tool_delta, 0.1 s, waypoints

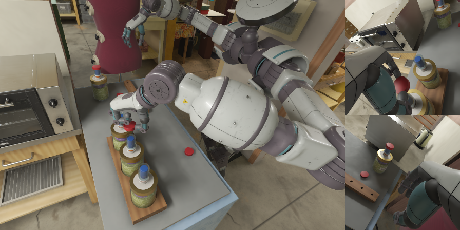R -189 416 1144, -1 100 1, -86 0 -51, 47, tips 22 24 153, 34 91 155, 9 92 155. L -95 437 433, 0 100 1, 95 0 -32, 21, tips 24 -29 133, 25 -86 135, 8 -55 81. Camera 673, 7 64 76, 99 -11 0

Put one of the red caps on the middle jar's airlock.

R499501500500500500501t500499500i500500499 L481514503500499500485t500498499i500504499m500501501
